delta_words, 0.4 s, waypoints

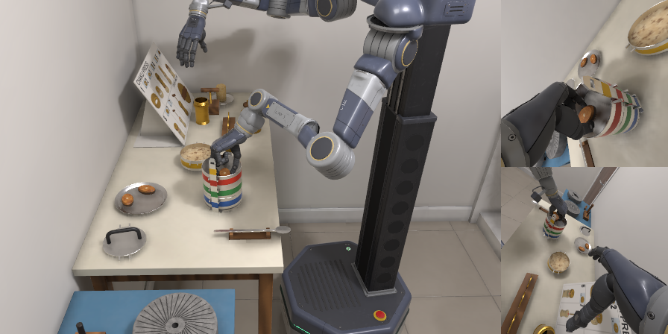R -185 562 1507, 0 100 -1, -28 0 -96, 96, tips 13 -27 114, 21 121 114, 4 122 116, -13 122 113, -28 116 93. L -82 763 1109, -1 96 -26, 100 1 1, 17, tips 15 -25 124, 15 -69 125, 6 -45 64, -10 -42 58, -21 -41 52. Base. Camera 883, 0 56 83, 100 1 0

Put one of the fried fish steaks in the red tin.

R near 1 cw 1t501499499i500500500m500500500l500501498 L down 12 tipaway 0 close 15t500494499i501506498m500500500r501501500l501500500 B501500500
